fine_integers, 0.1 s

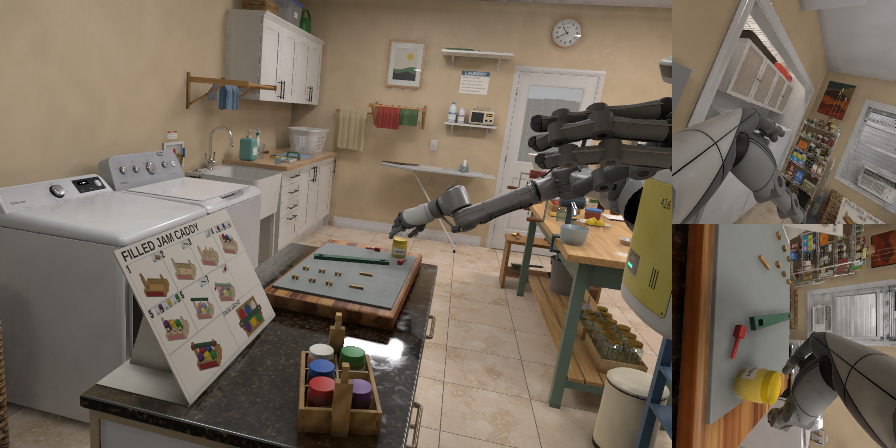R 622 -680 1054, 38 -60 -71, 84 54 0, 37, tips 12 13 134, 16 85 136, 7 47 80, -11 43 71. L 390 468 1435, 86 -37 -34, -49 -78 -40, 104, tips 9 10 133, 25 -112 135, 6 -113 135, -11 -113 131. Base. Camera 498 975 1465, 20 -95 -23, -97 -23 9
62225,-68035,105354,11549,21167,-4829,3671,1246,1337,13417,1616,8537,13556,657,4720,7994,-1059,4310,7080,39023,46835,143476,-23340,10422,-17942,10370,877,987,13310,2492,-11247,13484,647,-11253,13532,-1140,-11322,13129,0,0,0

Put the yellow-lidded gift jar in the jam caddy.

62251,-68096,103936,11554,21161,-4824,3326,1246,1537,13417,1616,8037,13556,659,4720,8003,-1058,4309,7089,39037,46819,143481,-23330,10420,-17952,10370,877,987,13310,2492,-11248,13484,647,-11251,13532,-1140,-11322,13129,-7,14,1
